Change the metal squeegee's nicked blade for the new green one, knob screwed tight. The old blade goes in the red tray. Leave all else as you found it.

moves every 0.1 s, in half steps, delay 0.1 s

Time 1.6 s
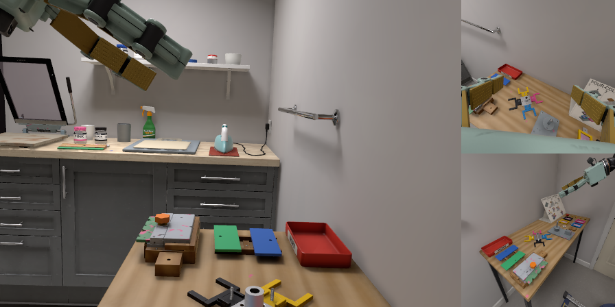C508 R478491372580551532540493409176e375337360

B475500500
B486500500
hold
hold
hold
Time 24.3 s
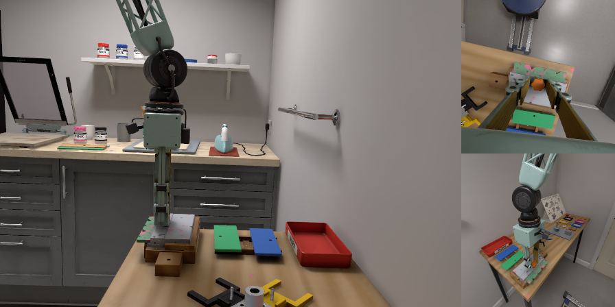C508 R461567466500600500495500600048e409380440

R500500500500580500500
R500500500500580500500
R500500500500580500500
R500500500500578500500
R500500500500578500500
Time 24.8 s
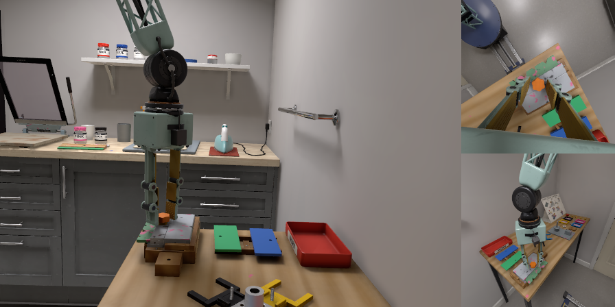C508 R461567466500600500566500575048e409380440

R500500500500580500500
R500500500500580500500
R500500500500580500500
R500500500500580500500
R500500500500578500500
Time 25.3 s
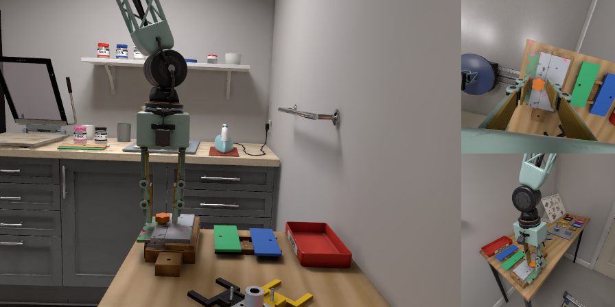C508 R461567466500600500600500508048e409380440

R500500500500578500500
R500500500500580500500
R500500500500578500500
R500500500500568500500
R500500500500556500477
